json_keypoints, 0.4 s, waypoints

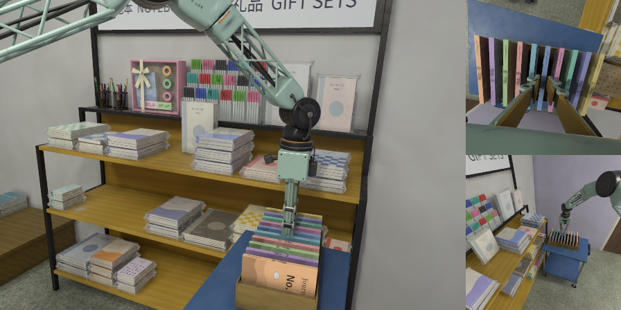R 987 19 146, 0 0 -100, 58 82 0, 21. Base. Camera 542 -752 590, 31 91 -26, 95 -31 4
{"arm": {"points": [987.4, 18.6, 266.2, 975.0, 1.7, 146.2, 998.8, 35.5, 146.1]}, "base": [0.0, 0.0, 0.000]}

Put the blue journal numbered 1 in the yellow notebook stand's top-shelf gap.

{"arm": {"points": [987.6, 18.6, 266.6, 981.2, 10.3, 146.6, 992.9, 26.9, 146.5]}, "base": [0.1, 0.2, 0.000]}
